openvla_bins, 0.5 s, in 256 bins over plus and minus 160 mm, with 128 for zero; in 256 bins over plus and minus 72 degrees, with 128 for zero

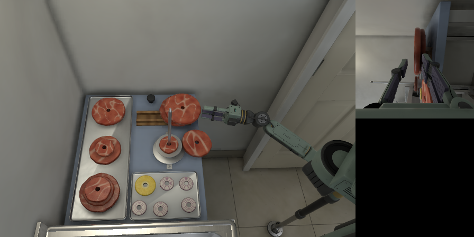R 131 -33 1262, -99 -15 0, -8 54 84, 34. Base. Camera 1089, 4 -54 -84

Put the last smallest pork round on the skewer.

119 119 81 153 123 117 158 128 128 128
